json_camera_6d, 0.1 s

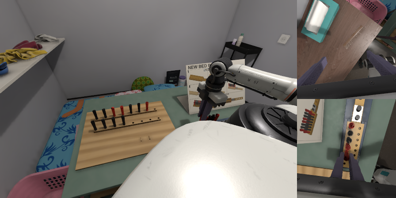R 268 87 614, 0 79 61, 25 59 -76, 16. L -566 312 40, 0 79 62, 57 -50 65, 128. Base. Head -55 38. Camera 1313, 0 -79 -62
{"right": {"position": [0.268, 0.087, 0.614], "rotation": [0.968, -0.155, 0.196, 0.250, 0.594, -0.764], "gripper": 0.016}, "left": {"position": [-0.566, 0.312, 0.040], "rotation": [-0.819, -0.354, 0.451, 0.573, -0.505, 0.645], "gripper": 0.128}, "base": [0.000, 0.000, 0.000], "head": [-0.960, 0.664]}

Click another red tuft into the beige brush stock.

{"right": {"position": [0.273, 0.087, 0.617], "rotation": [0.968, -0.154, 0.196, 0.249, 0.595, -0.764], "gripper": 0.006}, "left": {"position": [-0.566, 0.312, 0.040], "rotation": [-0.819, -0.354, 0.451, 0.573, -0.505, 0.645], "gripper": 0.128}, "base": [0.000, 0.000, 0.000], "head": [-0.960, 0.664]}
